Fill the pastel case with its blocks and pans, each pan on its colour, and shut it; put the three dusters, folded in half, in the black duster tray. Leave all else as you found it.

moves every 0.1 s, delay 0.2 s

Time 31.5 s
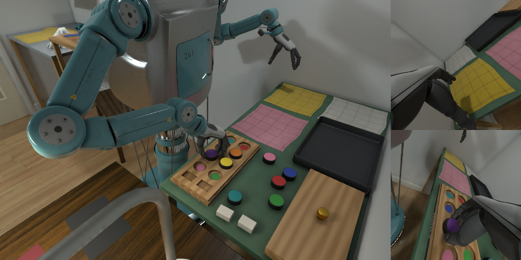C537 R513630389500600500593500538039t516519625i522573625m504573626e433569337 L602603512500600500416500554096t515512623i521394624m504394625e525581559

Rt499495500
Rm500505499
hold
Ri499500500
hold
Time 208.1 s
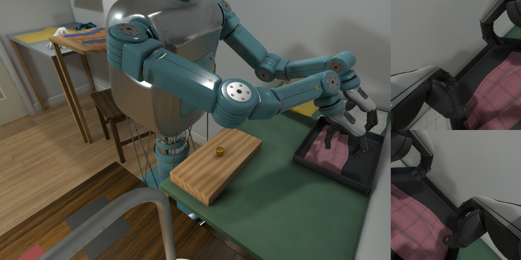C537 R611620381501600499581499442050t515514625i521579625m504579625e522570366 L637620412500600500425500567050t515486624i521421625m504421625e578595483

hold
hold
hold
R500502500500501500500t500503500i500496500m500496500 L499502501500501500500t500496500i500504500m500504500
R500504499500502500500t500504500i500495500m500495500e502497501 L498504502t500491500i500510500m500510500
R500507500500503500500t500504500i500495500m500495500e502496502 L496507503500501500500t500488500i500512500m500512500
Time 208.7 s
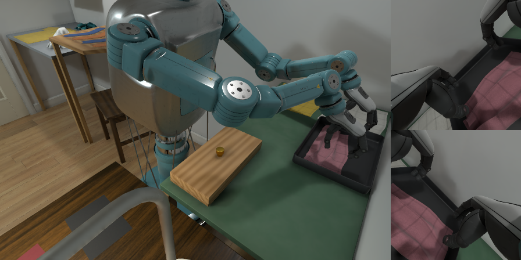C537 R611620381501600500581499441049t515515625i521578625m504579625e522570367 L637620413499600500426499567049t515485624i521422625m504421625e578595483

R500508500501503500500t500504500i500495500m500495500e503498503 L495508504500502500500t500496500i500504500m500501500
R500509500501503501500t500504500i500495500m500495500 L495509504t500495499i500503499m500502499
R501509499500503501500t500504500 L496508504500502500500t499500500i500503500m500503500
R500510500500503500500t500501500i500499500m500499500 L497509503t500497500
R500510501t500506499i500496499m500498499 L499510501t500497500m500504500
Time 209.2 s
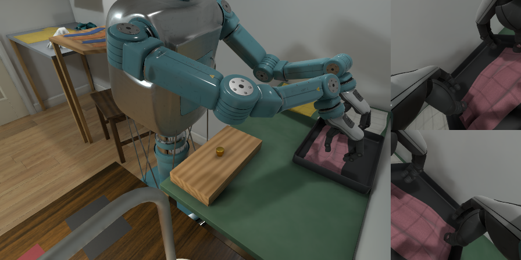C537 R611624381500600500577500437035t515521625i521570625m504570625e524569369 L635624415500600500428499569029t515475624i521432625m504430625e576598486

R500511500t500502500i500499500m500499500 L499511500t500494499i500503499
R500511500t500506499i500497500m500498500 L499511500t501487497i500508498m500504498
R500511500t500499500i500502500m500501500 L500511500t500499500i500501500m500501500
R500510500t500499500m500501500 L500511500t500495499i500503499m500502499
R500509500i500502500 L500509500t499506502i500495501m500498501
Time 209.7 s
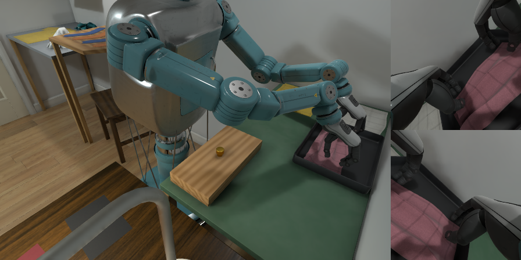C537 R611630381500600500577500436028t516526624i521568625m504569625e523572371 L634630415499600500428499569014t516466623i521439624m504436624e575600487

R500506500 L500506500
R500503500
hold
hold
L500501500
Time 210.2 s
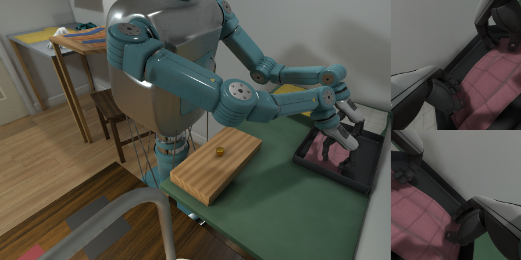C537 R611633381500600500577500436031t515524624i521570625m504570625e523573372 L634633415500600500428499569023t515472625i521434625m504434625e574600487

R500502500 L500503500
R500504500 L500505500
R500505500 L500505500
R500504500 L500504500
R500503500 L500504500
R500503500
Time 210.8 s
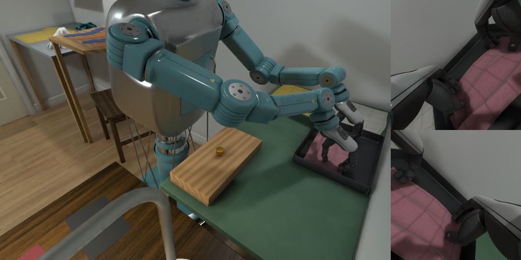C537 R611634381500600500577500436031t515524624i521570625m504570625e523574372 L635634415500600500428500569023t515472625i521434625m504434625e574601487

L500503500t501500500
hold
hold
R500502500 L500502500
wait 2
Rt500504500i500496500m500495500 L499502501t501495500i500504500m500505500
R499502501 L498502502
R497502502i500496500m500495500 L498502502t500495500i500504500m500505500
R497502502t500504500i500496500m500495500 L498503502t500495500i500505500m500505500
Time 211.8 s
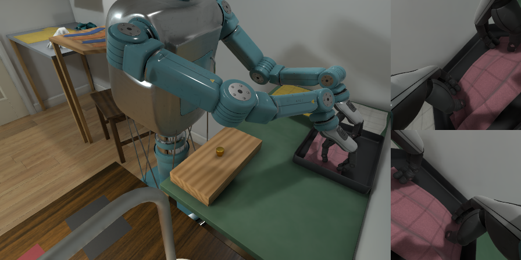C537 R611634382500600501577500436026t515526624i521567625m504567625e523574372 L634634415500600500428499570017t515469624i521437625m504438625e574601487

R497502502i500496500m500495500 L498502503t500496500m500505500
R497502502t500502500i500496500m500495500 L498502503t501495500i500505500m500505500
R497502502t500502500i500496500m500495500 L498502503t501496500i500505500m500505500
R497502502t500502501i500496500m500495500 L497502503t500496500i500505500m500505500
R497502502t500502501i500495500m500495500 Lt500496500i500505500m500505500
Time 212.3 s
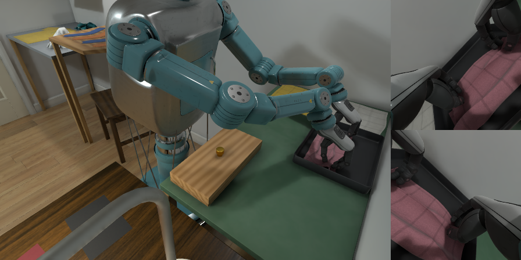C537 R609634383500600500577500436014t515532624i521562625m504559625e522575371 L633634416500600500428500570004t515463624i521443626m504445625e573602489

R497502502t500502501i500495500m500495500 L499502502500500500500t500496500i500506500m500505500
R497502502t500503500i500495500m500495500 Lt501495500i500506499m500506499
Rt500503500i500495500m500495500 L500503501t501494500i500507498
Rt500503500i500495500m500495500 Lm500502499
Rt500503501i500494500m500494500 Li500501500m500503499
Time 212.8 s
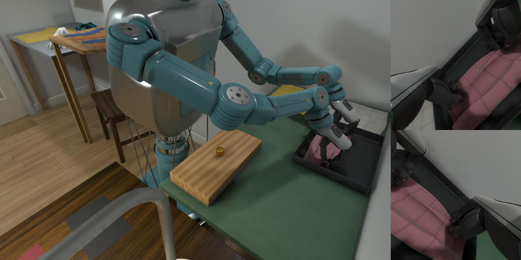C537 R608634384500600500577500436002t515537624i521555626m504552626e522575370 L632634417500600500428500570000t515460625i521450625m504449626e572602490

Rt500504500i500494499 Lt501490496i499506498m500505497
Rt500506500i500493498 L501503501t502482493i498511496m501508496
Rt500508498m500496498 Lt502477490i498515494m501510495
Rt501516495i499489496m500493497
Rt502523491i498484494m501491495
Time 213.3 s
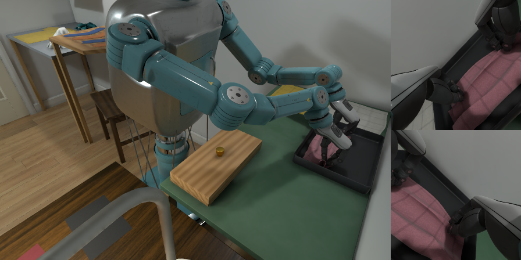C537 R608634384500600500577500436000t515537626i522552626m504549627e522575370 L632634417500600500428500570000t515458625i522452625m504449626e573602490

Rt502524490i498483493m501491495
Li494508496
Rt502525490i496484493
Li496510495
Lt505481492i499514494
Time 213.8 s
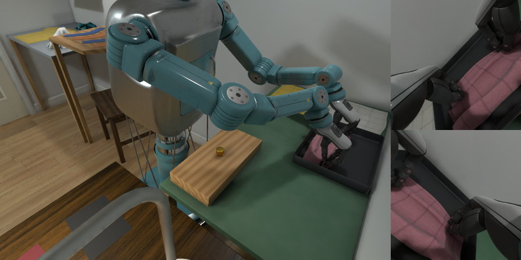C537 R608634384500600500577500436000t516539625i525550626m503548626e522575370 L632634417500600500428500570000t512455624i520451625m503450626e573602490

Ri493488495
Rt502523491 Li496507496m501508496
hold
hold
Li496508496
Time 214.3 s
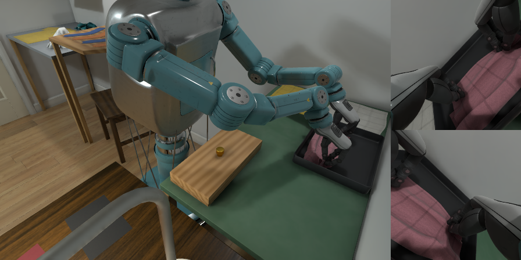C537 R608634384500600500577500436000t515539625i525548625m503548626e522575370 L632634417500600500428500570000t513452623i523456624m504452625e573602490

Ri494487494
hold
Ri494488495 Lt506485494
Li501510496
hold
hold
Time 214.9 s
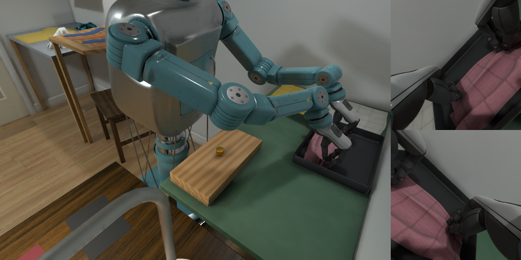C537 R608634384500600500577500436000t515540625i525548625m503548626e522575370 L632634417500600500428500570000t510452622i518454624m503450626e573602490

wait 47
L500502501
R500501499 L500500501
R500499499 L500498501
R500497499 L501496500
R500494500 L501493500
R500492500 L500492500
R500491500 L500492500
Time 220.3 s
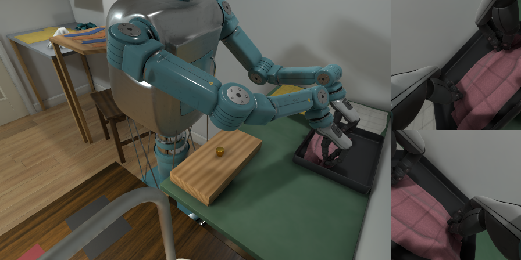C537 R608633384500600500577500436000t515540625i525548625m503548626e522575370 L632633417500600500428500570000t510452623i518455624m503450626e573602490

R500491499e502492496 L500491500
R500492500e503490495 L500491500t504505502i503495502m501499499
R500492500e502491496 L500492500t504506501i504495502
R500493500e501494498 L500493500t503506501i504494502m500499500
R500493499 L500493500t502505501i503496501
